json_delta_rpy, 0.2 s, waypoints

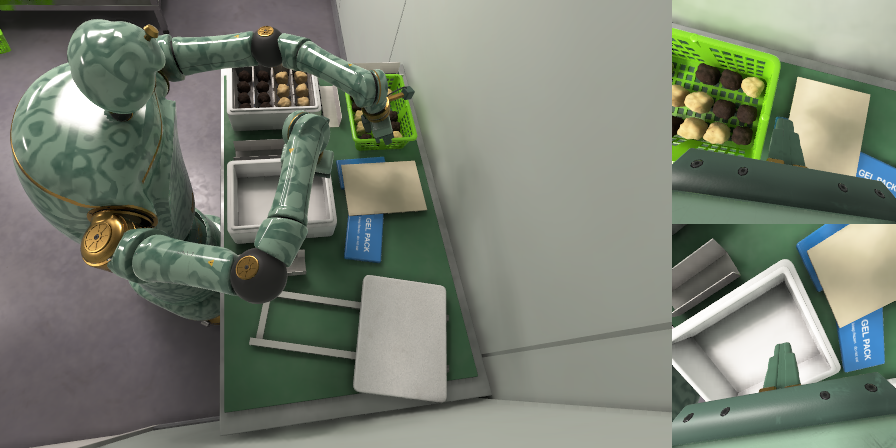R 495 -65 147, 4 10 -99, 96 -27 2, 0. L 729 68 118, 41 -1 -91, 0 -100 1, 0. Base. Camera 440 -531 921, 13 40 -91, 99 -12 9

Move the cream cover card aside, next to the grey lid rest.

{"right": {"position": {"x": 159.7, "y": -38.6, "z": -39.6}, "rotation": {"roll": 11.6, "pitch": -3.3, "yaw": -45.7}, "grip": 0.01}, "left": {"position": {"x": 27.6, "y": -1.0, "z": -53.3}, "rotation": {"roll": 0.0, "pitch": -0.5, "yaw": -0.5}}, "base": {"forward": 0.3, "left": 0.3, "turn_left": 0.0}}
